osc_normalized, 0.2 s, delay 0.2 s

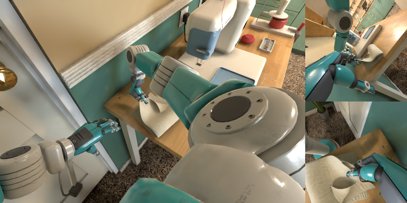R 301 -324 811, -73 11 -68, 67 34 -67, 0, tips 11 22 84, 17 32 83, 1 32 84, -9 31 82, -18 30 72. L 261 -130 900, -4 -40 -91, 10 91 -41, 63, tips 10 8 81, 14 -69 82, 3 -69 83, -8 -70 80, -19 -69 68. Head -55 52. Camera 82 -64 1253, 35 -50 -79, -82 -57 0

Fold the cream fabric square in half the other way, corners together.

[-0.002, -0.004, 0.001, 0.006, 0.000, 0.004, 1.00, 0.000, 0.000, 0.000, 0.000, 0.000, 0.000, 0.000, 0.000, 0.000, 0.000, 0.000, 0.000, 0.000, 0.000, 0.000, -0.003, -0.001, 0.001, 0.000, 0.000, 0.000, -1.00, 0.000, 0.000, 0.000, 0.000, 0.000, 0.000, 0.000, 0.000, 0.000, 0.000, 0.000, 0.000, 0.000, 0.000, 0.000, 0.000, 0.000]
